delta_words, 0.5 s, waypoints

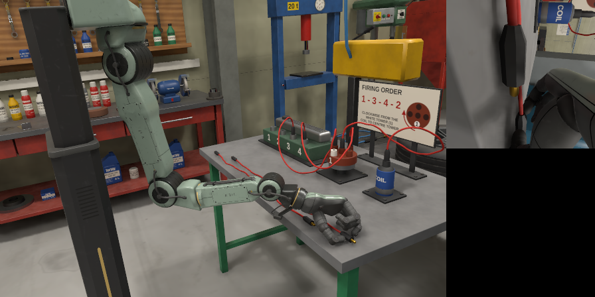R 309 568 800, 42 56 -71, 89 -10 45, 15, tips 21 33 128, 23 81 130, 8 53 89, -14 49 79. Base. Camera 575, -3 32 95, 100 8 0

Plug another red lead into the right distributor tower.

R down 2 near 1 tipaway 0 close 8t501504500i501491500m500500500r500500500 B500500500
